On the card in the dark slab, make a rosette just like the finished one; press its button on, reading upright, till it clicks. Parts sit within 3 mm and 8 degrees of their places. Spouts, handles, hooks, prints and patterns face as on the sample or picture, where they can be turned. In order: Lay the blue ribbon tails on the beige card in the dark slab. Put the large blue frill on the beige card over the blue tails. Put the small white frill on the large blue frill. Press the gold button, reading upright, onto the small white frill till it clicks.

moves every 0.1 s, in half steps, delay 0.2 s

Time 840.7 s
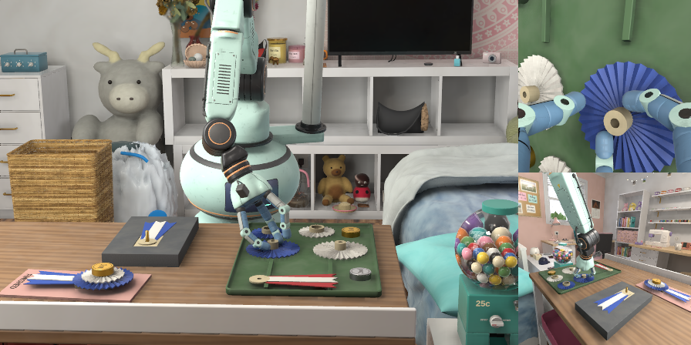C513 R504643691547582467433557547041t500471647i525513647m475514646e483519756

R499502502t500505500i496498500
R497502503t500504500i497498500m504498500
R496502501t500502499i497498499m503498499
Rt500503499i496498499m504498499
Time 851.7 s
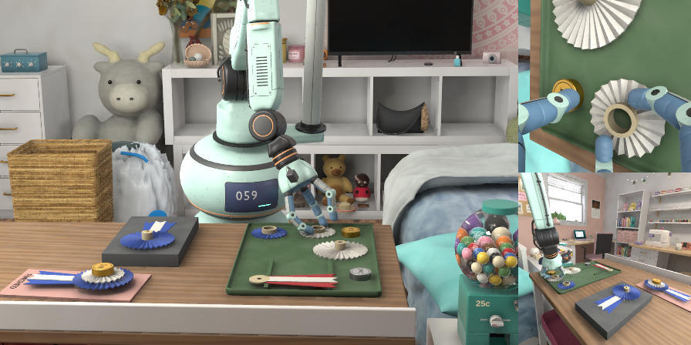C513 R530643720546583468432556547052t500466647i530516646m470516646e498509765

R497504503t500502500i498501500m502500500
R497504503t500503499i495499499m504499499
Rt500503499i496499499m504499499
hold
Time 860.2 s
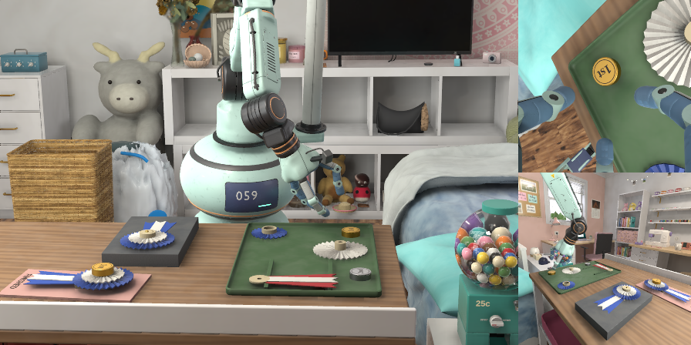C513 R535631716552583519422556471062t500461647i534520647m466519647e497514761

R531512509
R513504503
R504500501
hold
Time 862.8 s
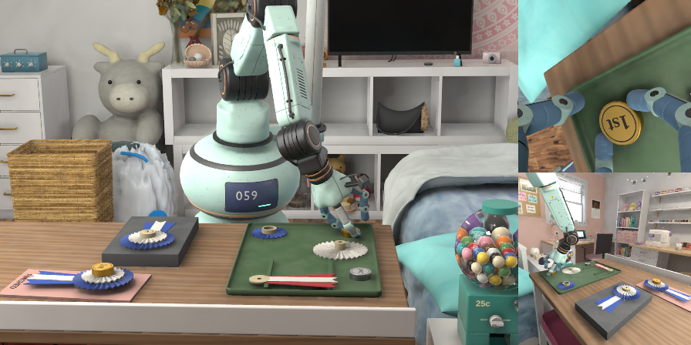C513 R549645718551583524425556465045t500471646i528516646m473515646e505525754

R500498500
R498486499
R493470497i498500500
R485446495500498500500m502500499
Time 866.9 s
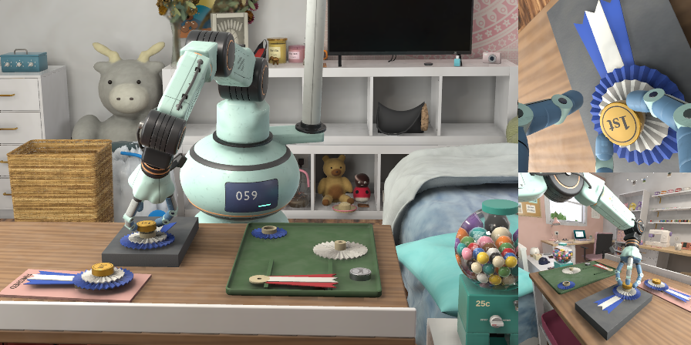C513 R434631694475583550537556426047t500469647i527516647m473516647e470550741

hold
R500502498
R500504498
R500506500
R500506500i496498499
R502506500m506499498
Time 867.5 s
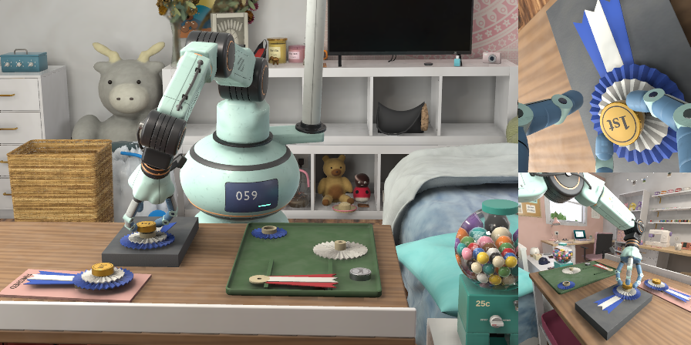C513 R434631693475583550537556426046t500469647i527516647m473516647e470551741

R500508500
R500508500i495499499
R500504500
R500502500
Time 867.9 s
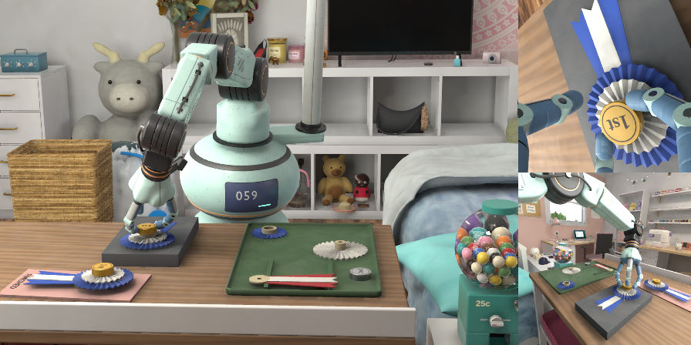C513 R434633693475583550537556426046t500469647i527515647m473515646e469552741

R500502500
hold
Ri494500499
hold
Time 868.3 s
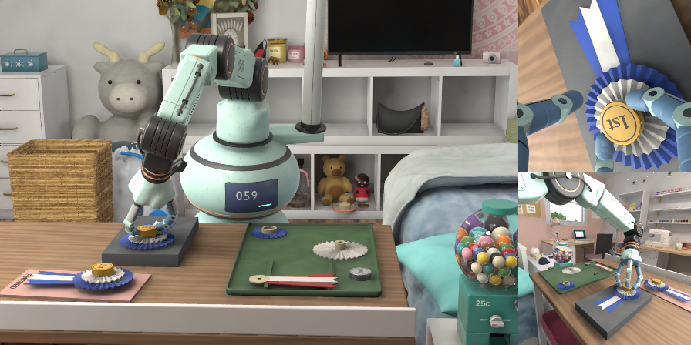C513 R434633693475583550537556426046t500469647i528515647m474515646e469552741

Rt500496499i498502499m500502499
R499500502t500492500i502504500m496504500
Ri503505499m496505500
R499498502i504504499m496504500
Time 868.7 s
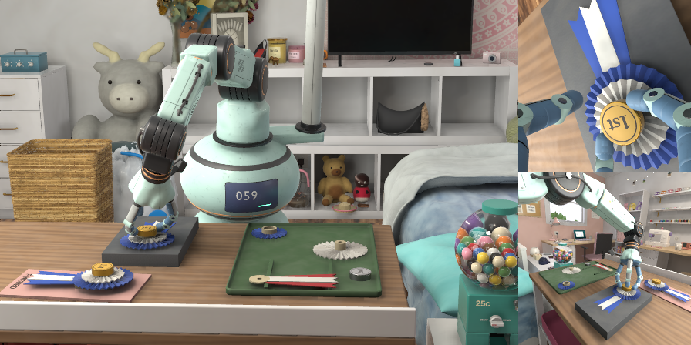C513 R434634693475583550537556426047t500468647i527516647m473516646e470552741

R500494502t500499500i504502500m496501500
R500488500i504500501
R500484500
R500482500i501499500
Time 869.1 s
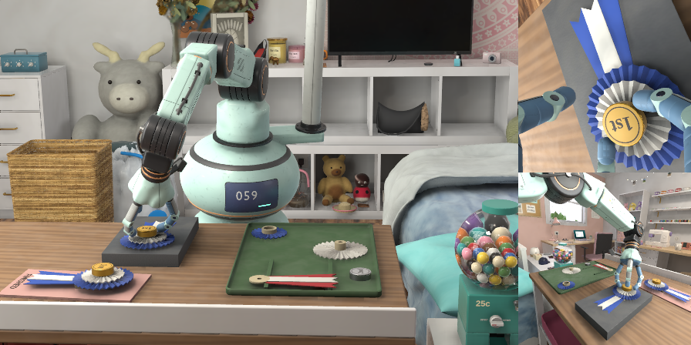C513 R434633694475583550537556426060t500461647i531520646m468520646e469551741

R500482500
R500488500
R500494500
hold
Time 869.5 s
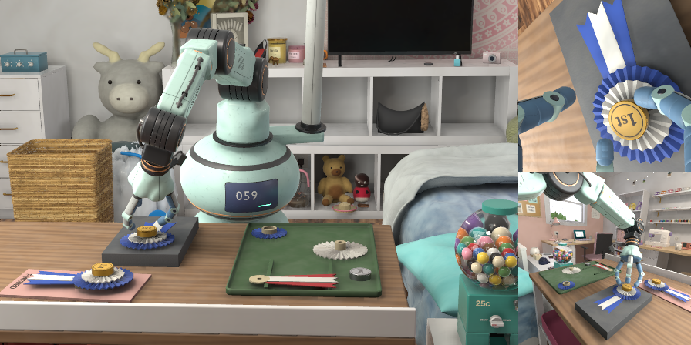C513 R434629694475583550537556426061t500462647i533520647m467520646e470549742

hold
R500502500493500497500t500505500i496498500m503498500
R501502498487500495500t500512500i490494500m510494500
R501502498481498490500t500512500i490494500
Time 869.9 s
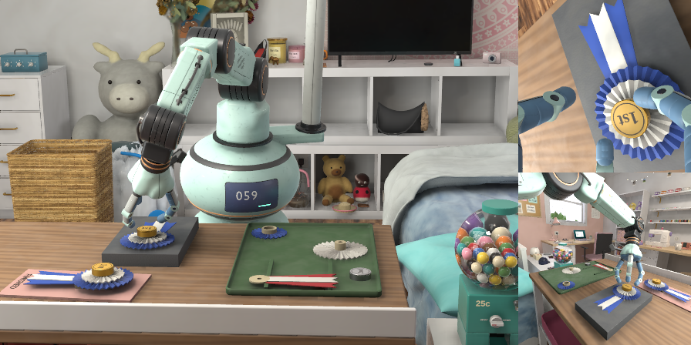C513 R434628694475583550537556426061t500462647i533519646m467520646e470549742

R501502498476498485500t500512500i490494500m510494500
R500500498467500483500t500512500i490494500m510494500
R501502498463500482500t500512500i490494500m510494500
R501502498465498481500t500506500i490494500m510494500
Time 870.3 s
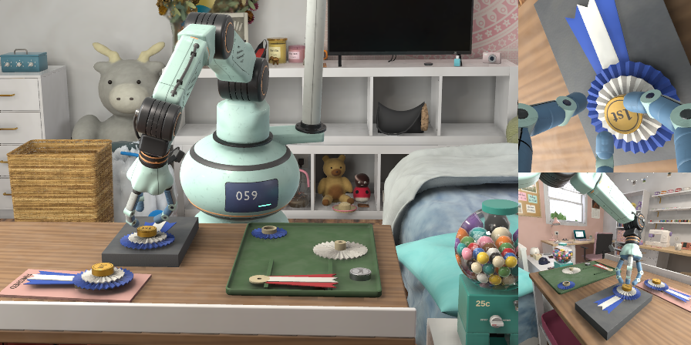C513 R435629693481590538542543420038t500474647i523514647m476514646e469539746

R501502498467498483500t500506500i495497500m504497500
R500502498474498485500i496497500m504497500
R500502498479500488500t500504498i497498498m503498498
R500502498484500491500t500507497i492495496m508495496
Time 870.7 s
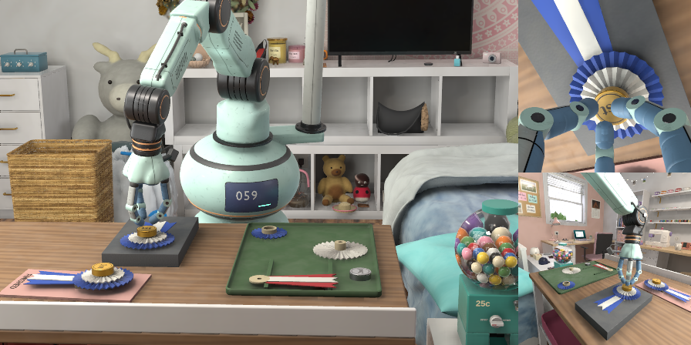C513 R435630692493599512546514412014t500485647i513507647m487508647e467525754

R501500498490500494500t500499500i499500500m502499500
Rt500498501
R500502500
Rm499501501
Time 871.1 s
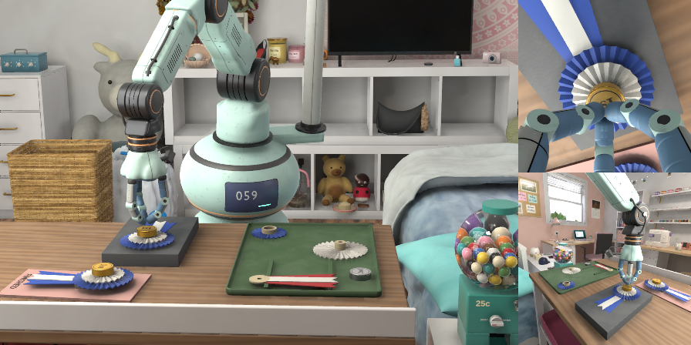C513 R436630691500600500547500412004t500490646i508505645m491505645e465521757

hold
hold
R500506500
R500512500500498500500
R502512500
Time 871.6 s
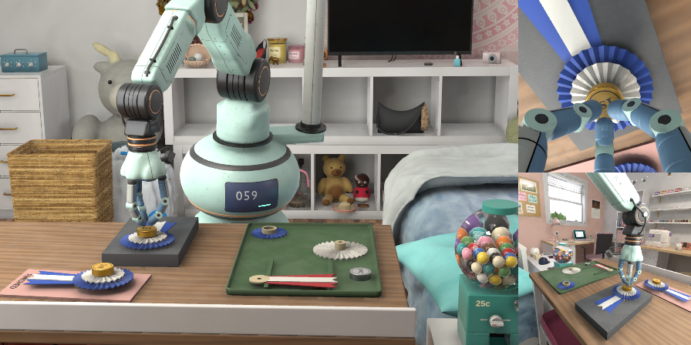C513 R436631691500600500547500412008t500488646i510506646m490506647e465521757

R502512500
R500512500
R500514500
R500518500
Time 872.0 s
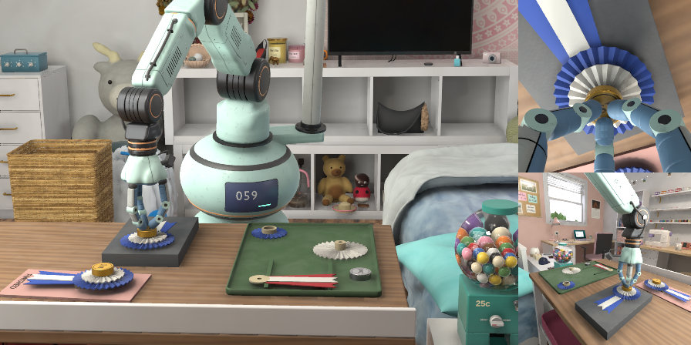C513 R436633691500600500548500412007t500488646i510506646m490506646e465522756

R500522500t500500501
R500524500
R500524500m499501501
Rt500499501
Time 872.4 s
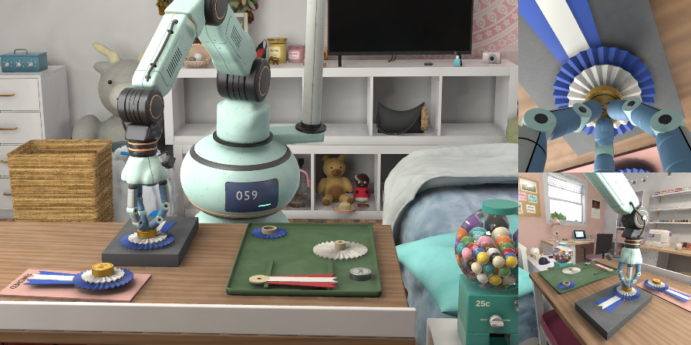C513 R436633691500600500548500412007t500488646i510506646m490506646e465523756

Ri501500501
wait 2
R500510500t500485501i513507501m487508501
R500492500500500500500t500472500i526514500m474515500
R502462501495500505500t500469500i529516500m471517500
R505434505487500515500t500483499i517510499m483510499
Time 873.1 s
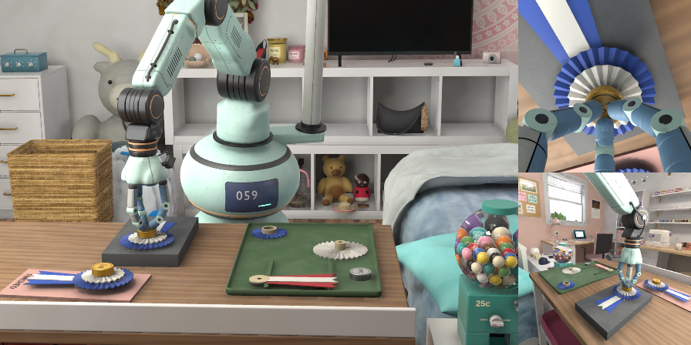C513 R436633691500600500548500412009t500487646i511506646m489506646e465523756

R513426511479500532500t500498500i502502500m497501500
R520434516471502544500t500505500i496498500m504497500
R526446516471500542500i495497501m505497501
R526460516475500535500t500503500
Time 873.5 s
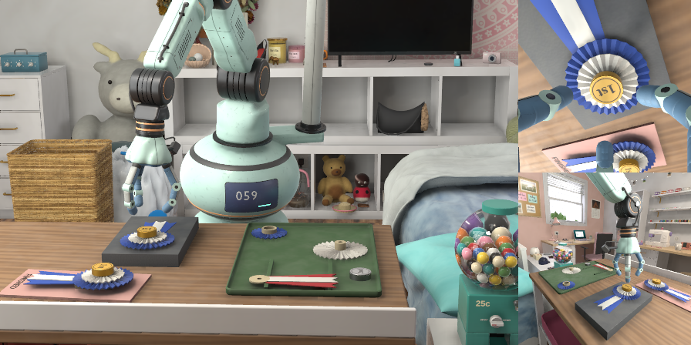C513 R437622692487599491548498412066t500460646i536520646m464521646e471511764

R522472513482500529500
R519478512485500522500
R515484511490500517500
R512486509491500514500
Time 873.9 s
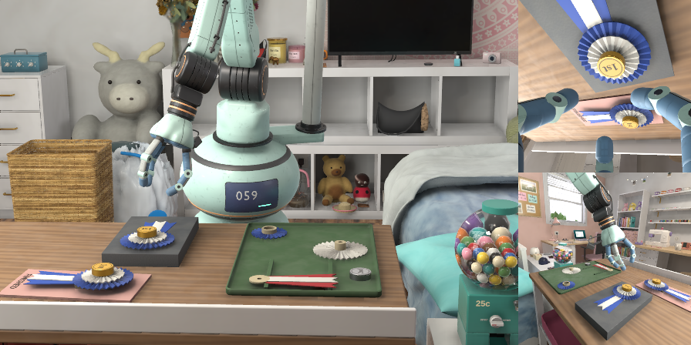C513 R442611695460587471549494413055t500465646i531518647m469518647e483499776

R512484507494500510500
R510486508497502505500
R505492505
R502498501
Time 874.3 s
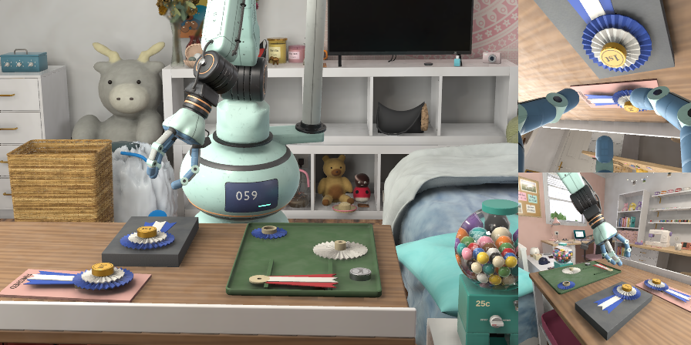C513 R444608697453581466550493413055t500465646i531518647m469518647e485497779

hold
hold
hold
hold
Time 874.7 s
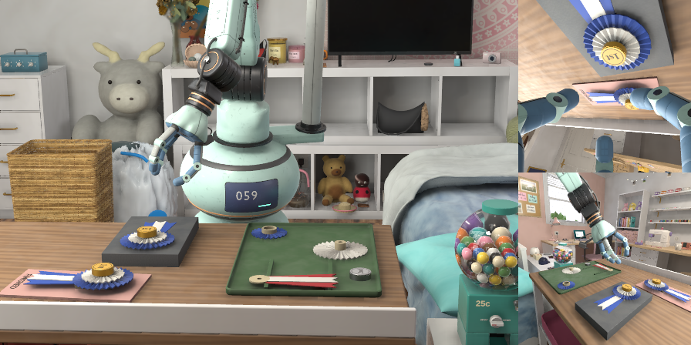C513 R445607698452581466549493413055t500465646i531518647m469518647e486497780

hold
hold
hold
hold
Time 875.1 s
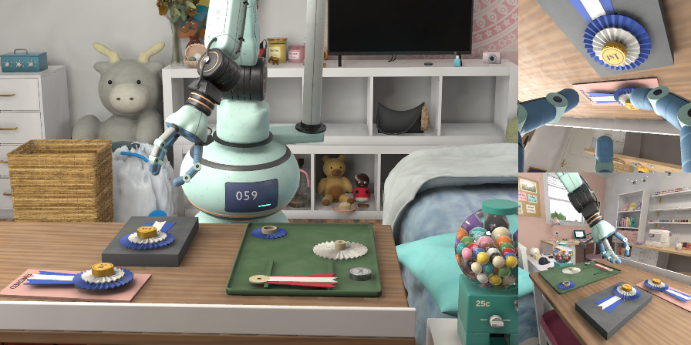C513 R445607698452581466549493413055t500465646i531518647m469518647e486497780

hold
hold
hold
hold
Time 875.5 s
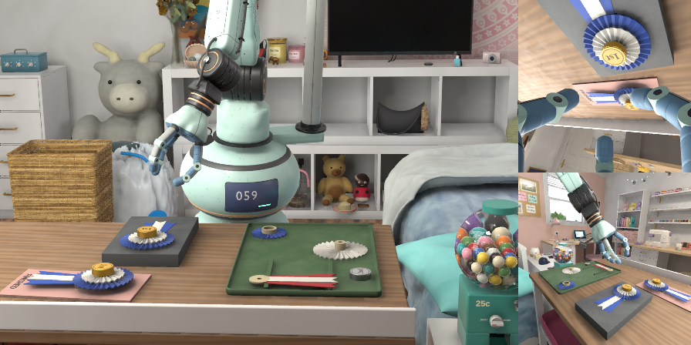C513 R445607698452581466549493413055t500465646i531518647m469518647e486497780

done
